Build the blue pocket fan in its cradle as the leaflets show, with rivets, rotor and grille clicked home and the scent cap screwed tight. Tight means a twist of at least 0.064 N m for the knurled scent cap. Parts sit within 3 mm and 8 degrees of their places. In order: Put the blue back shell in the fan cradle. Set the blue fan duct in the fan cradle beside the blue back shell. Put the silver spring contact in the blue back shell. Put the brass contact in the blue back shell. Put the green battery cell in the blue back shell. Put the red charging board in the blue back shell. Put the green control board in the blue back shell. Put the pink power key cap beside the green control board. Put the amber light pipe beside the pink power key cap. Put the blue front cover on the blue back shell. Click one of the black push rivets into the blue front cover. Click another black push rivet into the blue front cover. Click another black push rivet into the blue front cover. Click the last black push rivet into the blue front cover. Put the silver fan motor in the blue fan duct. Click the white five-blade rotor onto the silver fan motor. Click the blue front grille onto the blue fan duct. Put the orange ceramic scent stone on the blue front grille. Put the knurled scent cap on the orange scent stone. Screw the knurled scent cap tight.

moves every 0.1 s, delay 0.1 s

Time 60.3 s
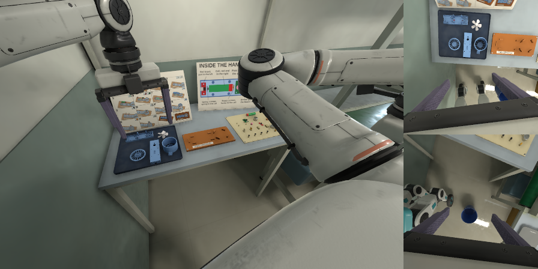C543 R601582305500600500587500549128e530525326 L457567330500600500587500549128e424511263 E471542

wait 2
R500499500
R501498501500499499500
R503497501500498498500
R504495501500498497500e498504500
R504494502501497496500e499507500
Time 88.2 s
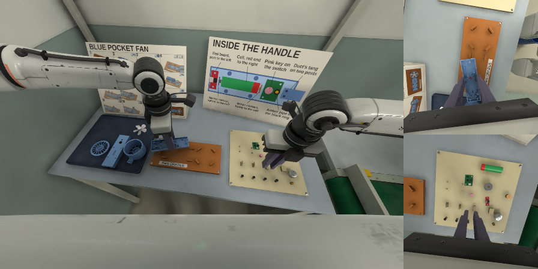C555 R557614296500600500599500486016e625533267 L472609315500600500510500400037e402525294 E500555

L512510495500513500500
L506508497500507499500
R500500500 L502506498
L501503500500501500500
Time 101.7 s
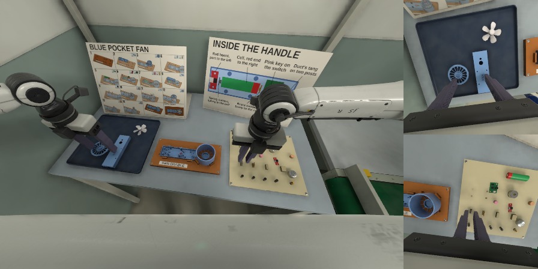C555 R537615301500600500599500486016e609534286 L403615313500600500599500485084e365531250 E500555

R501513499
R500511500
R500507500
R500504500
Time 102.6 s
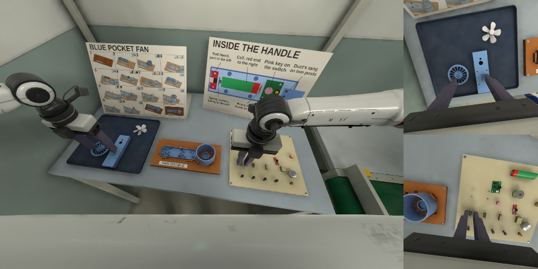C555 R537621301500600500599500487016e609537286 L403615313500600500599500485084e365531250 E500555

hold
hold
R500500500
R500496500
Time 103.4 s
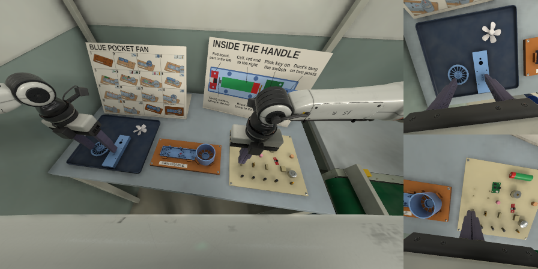C555 R534614301500600500599500487000e608535287 L403615313500600500599500485084e365531250 E500555

R457481507
R448484508
R444487509
R441490509501500501500
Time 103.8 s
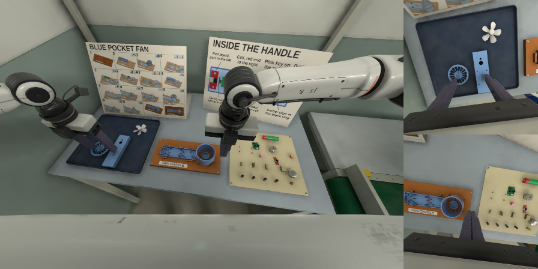C555 R514606304501600499599499487000e591530297 L403615313500600500599500485084e365531250 E500555

R440494510
R439497510
R440500509
R442503509
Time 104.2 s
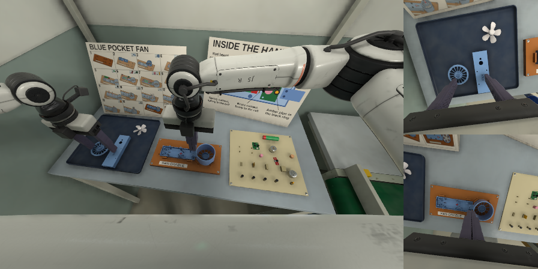C555 R488604308501600500599499487000e565530304 L403615313500600500599500485084e365531250 E500555

R448507509
R456511508
R468513507
R480513505
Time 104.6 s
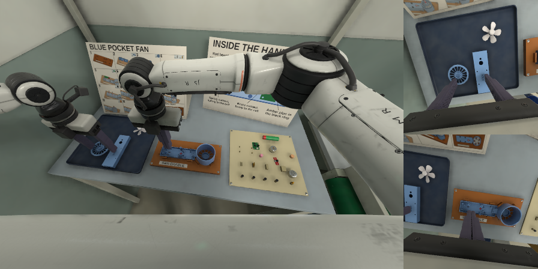C555 R466607311501600499599499487000e542533302 L403615313500600500599500485084e365531250 E500555

R490511503
R496507502
hold
hold
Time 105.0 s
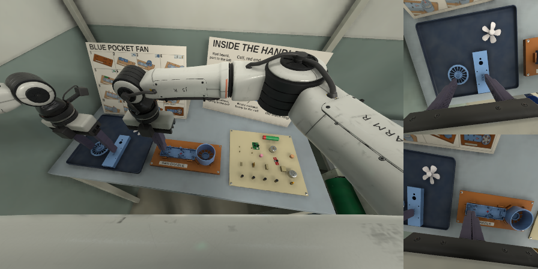C555 R462611312500600500599500487000e536536300 L403615313500600500599500485084e365531250 E500555

hold
hold
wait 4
R501506501500501500500 L500500500500500500478
R501511501
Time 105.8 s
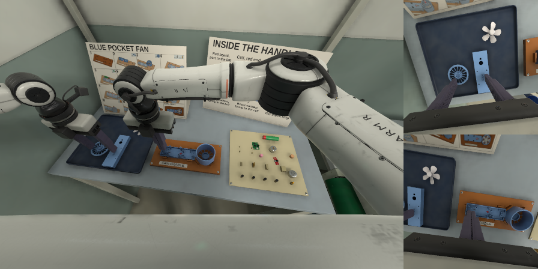C555 R462611312500600500599500487000e536536300 L403615313500600500599500485084e365531250 E500555

R501513501
R501512501
R501511501
R500510501
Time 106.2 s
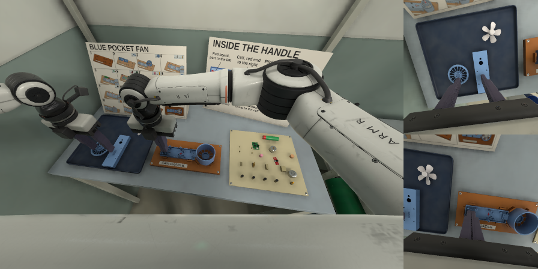C555 R463616313500600500599500486000e536538301 L403615313500600500599500485062e365531250 E500555

R500511500
hold
hold
hold
hold
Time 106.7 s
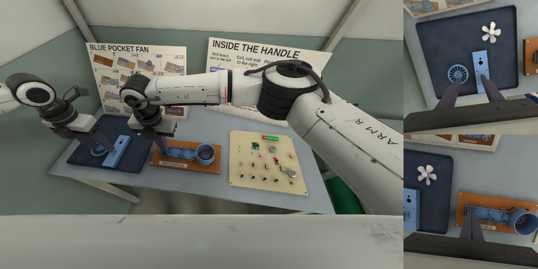C555 R462616313500600500599500486000e536538301 L403615313500600500599500485062e365531251 E500555

hold
L500501502
hold
hold
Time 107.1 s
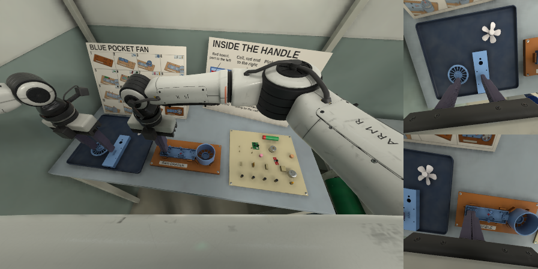C555 R462616313500600500599500486000e536538301 L403615313500600500599500485062e365531251 E500555

hold
R501504500
R501499500
R500499499
L500499500
R499501499
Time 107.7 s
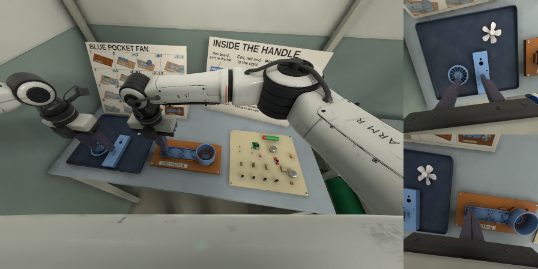C556 R463616313500600500599500486000e536538300 L403615313500600500599500485062e365531251 E500555

R500504500
hold
hold
hold
R500501500
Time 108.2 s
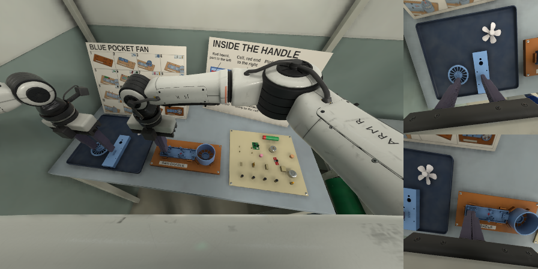C555 R462616313500600500599500486000e536538300 L403615313500600500599500485062e365531251 E500555

R500499500
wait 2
R501501500
R500504501
hold
R500503500
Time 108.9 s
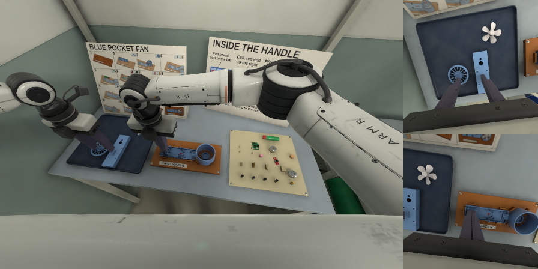C555 R462616313500600500599500486000e536538300 L403615313500600500599500485062e365531251 E500555

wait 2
R500501500
R500499500
hold
R500499501
R500502501
R500504500
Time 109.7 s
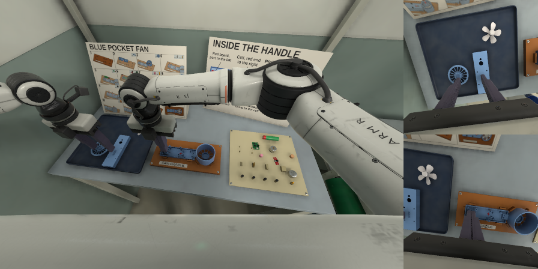C555 R463616313500600500599500486000e536538300 L403615313500600500599500485062e365531251 E500555

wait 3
R500501500
R500499500
hold
R500499499
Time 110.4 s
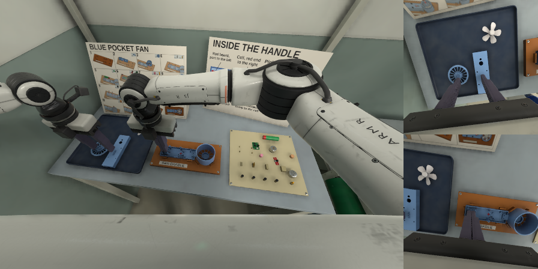C555 R463616313500600500599500486000e536538300 L403615313500600500599500485062e365531251 E500555

R500501499
R500504500
hold
hold
hold
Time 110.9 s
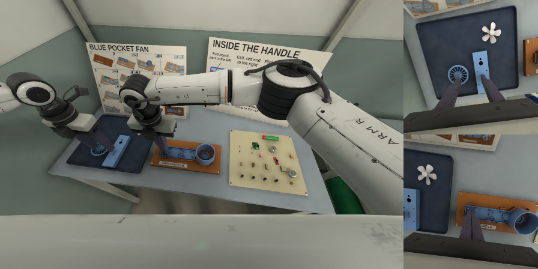C555 R462616313500600500599500486000e536538300 L403615313500600500599500485062e365531251 E500555

R500501500
R500499500
R500498500
R500499500
R500502500
R500504500
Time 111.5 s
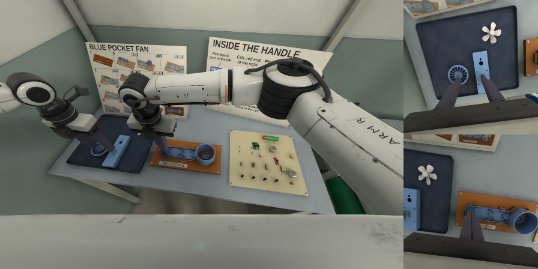C555 R462615313500600500599500486000e536538300 L403615313500600500599500485062e365531251 E500555

R499503500
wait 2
R500501500
R500499500
hold
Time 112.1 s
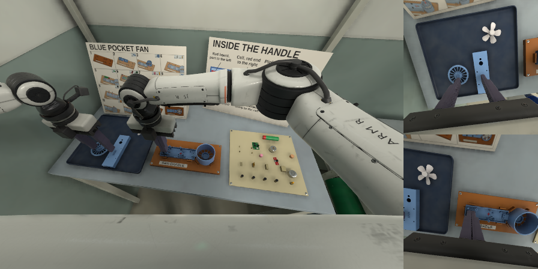C555 R462616313500600500599500486000e536538300 L403615313500600500599500485062e365531251 E500555

hold
R500501501
R500503501
R499503500
hold
